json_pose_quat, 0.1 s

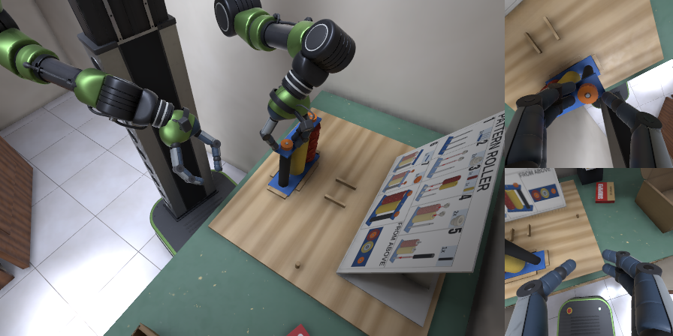R 357 -101 170, 71 0 -70, 0 -100 0, 38, tips 0 -28 146, 12 27 147, -12 27 146. L 425 86 184, 0 0 -100, -40 -92 0, 38, tips 0 28 145, 12 -27 147, -12 -27 147. Base. Camera 737 -283 687, -48 40 -78, 67 74 -4
{"right": {"position": [0.357, -0.101, 0.170], "rotation": [0.001, 0.923, 0.000, 0.385], "gripper": 0.038, "thumb": [0.000, -0.028, 0.146], "index": [0.012, 0.027, 0.147], "middle": [-0.012, 0.027, 0.146]}, "left": {"position": [0.425, 0.086, 0.184], "rotation": [0.001, 0.979, -0.206, 0.001], "gripper": 0.038, "thumb": [0.000, 0.028, 0.145], "index": [0.012, -0.027, 0.147], "middle": [-0.012, -0.027, 0.147]}, "base": [0.000, 0.000, 0.000]}

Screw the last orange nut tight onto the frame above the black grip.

{"right": {"middle": [-0.012, 0.027, 0.147]}, "left": {"position": [0.426, 0.086, 0.187], "rotation": [0.001, 0.982, -0.188, 0.001]}}
